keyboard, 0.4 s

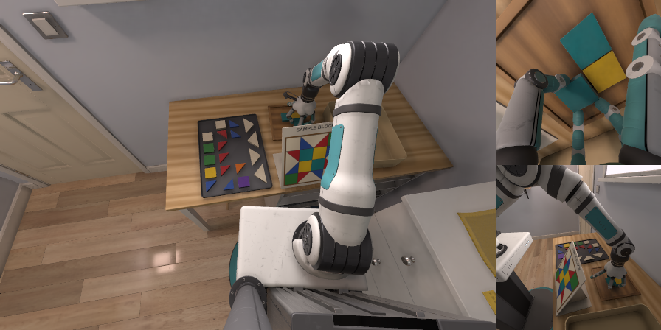R 257 777 648, 0 100 0, 100 0 7, 53, tips 0 -34 147, 107 -35 135, 20 29 147, -21 28 147, -107 -35 135. Base. Camera 818, 0 89 46, 100 0 0

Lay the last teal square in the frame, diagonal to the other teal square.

> f3 l3 x15
